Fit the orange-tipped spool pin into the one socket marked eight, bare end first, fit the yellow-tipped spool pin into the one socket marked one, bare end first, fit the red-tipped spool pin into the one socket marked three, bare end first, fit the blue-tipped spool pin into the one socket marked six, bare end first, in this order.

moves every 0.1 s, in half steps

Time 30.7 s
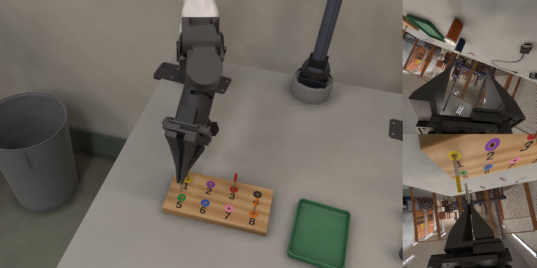C545 R495654372478558421596497471004 L626648366445552434583527452075

hold
R500492498498500500500
R500492498
R504490498
R508490497498494500500
R514492495498488500500
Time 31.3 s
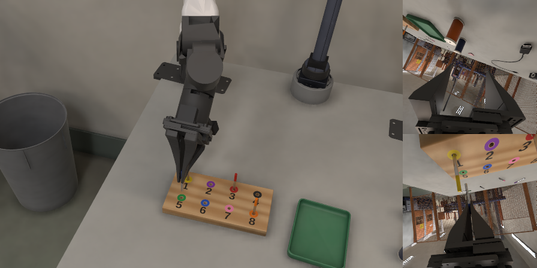C545 R496654372480558421596497473004 L626648366445552434583527452075

R528492494498478500500
R534492492498472500500
R540496491498466500500
R541500491498464500500
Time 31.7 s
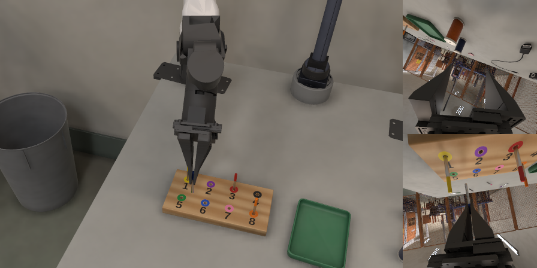C545 R502654371495558419600497492004 L626648366446552434584527452075

R540506491498468500500
R534514492500474500500
R524520494500482500500
R512522497
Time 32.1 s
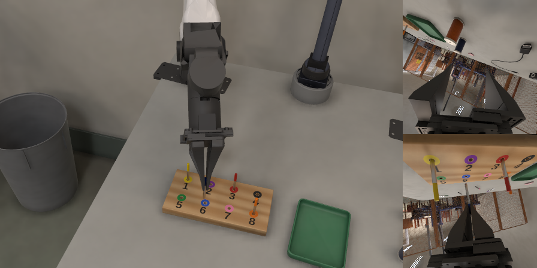C545 R508657370508558419600497507004 L626648366445552434584527452075

R506516500
R504510500
R504508500
R504508500
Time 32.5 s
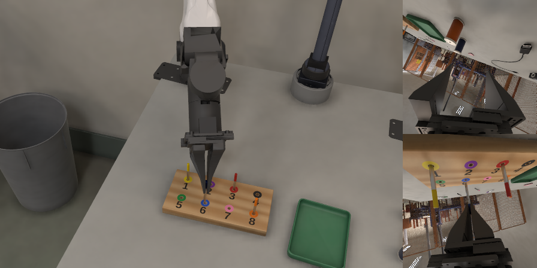C545 R508658369508558419600497507004 L626648366445552434583527452075

hold
R502504500
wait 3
R502508500500500498500
R502512502
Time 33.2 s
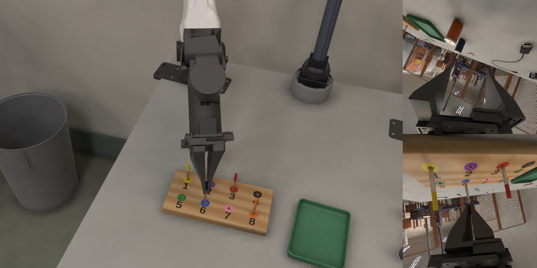C545 R508659369508557419600496507004 L626648366445552434584527452075

R504512504502500498500
R502510504
R504514506504500498500
R501518508506500500500
R501522512508500499500
R499528514510500499500
R503530516
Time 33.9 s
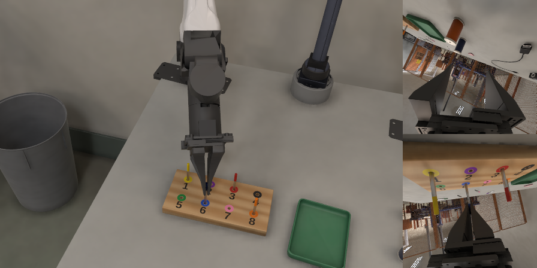C545 R508660370508558419600496507004 L626648366446552434584527452075

R503532516
R499534514
R499534512508498501500
R503526510
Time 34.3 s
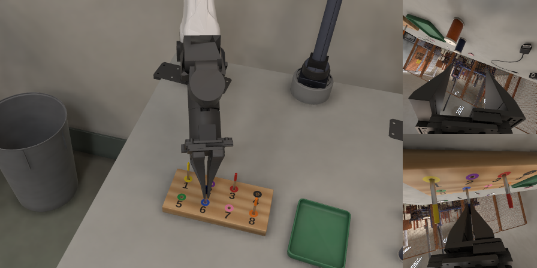C545 R508663370508558419600496507004 L626648366445552434584527452075

R502520506504496502500
hold
hold
R502514506504500500500
hold
hold
R500500500500500500500
hold
hold
hold
R500502500500500500518
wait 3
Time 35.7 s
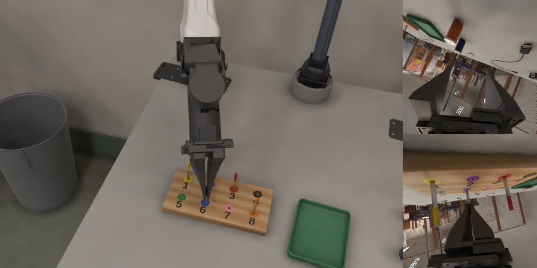C545 R508663370509558419600497508004 L626648366445552434584527452075

hold
hold
hold
R500500504502500500500
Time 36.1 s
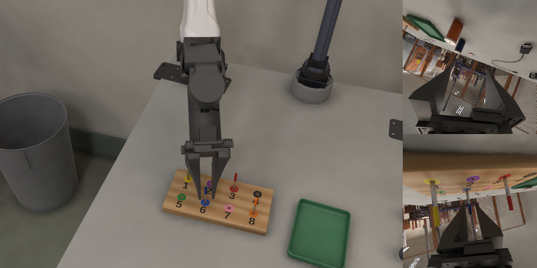C545 R508663370508558419600497508022 L626648366445552434584527452075

R500498506
R502482506
R500460502500500500500
R500440502
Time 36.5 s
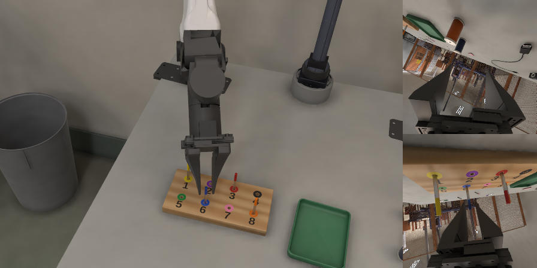C545 R508659371509560420600497508022 L626648366445552434583527452075

R500430504
R499430520
R496436536
R496446554
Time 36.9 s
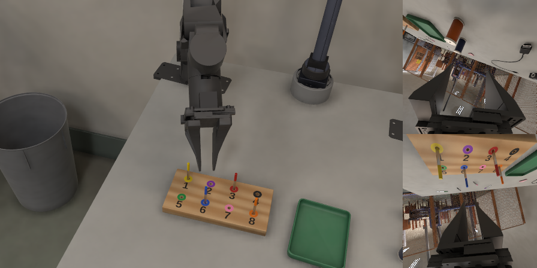C545 R507647376508559420600497508022 L626648366446552434584527452075

R496456560
R496472560
R496490558
R497502546
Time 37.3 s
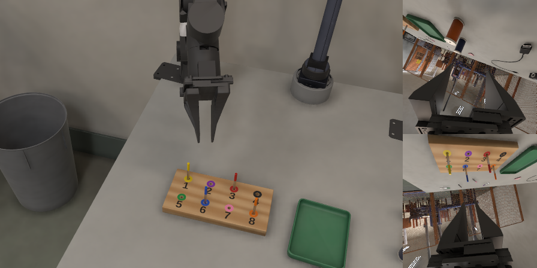C545 R506641387508559419600497508022 L626648366445552434583527452075

R498506528
R501504514
hold
hold
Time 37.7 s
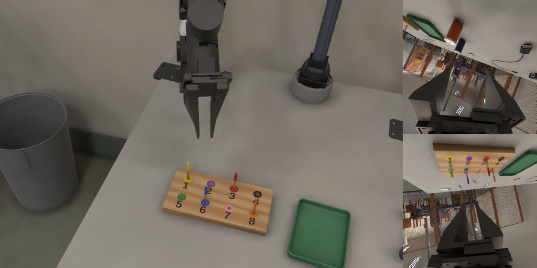C545 R507641389508559420600497508022 L626648366445552434583527452075

R498502504
hold
hold
hold
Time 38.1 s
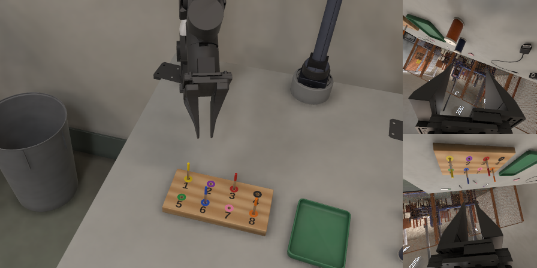C545 R506641389508559420600497508022 L626648366445552434584527452075

hold
hold
hold
hold
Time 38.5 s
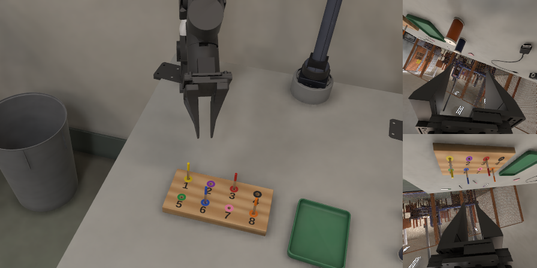C545 R506641389508559420600497508022 L626648366445552434584527452075

done
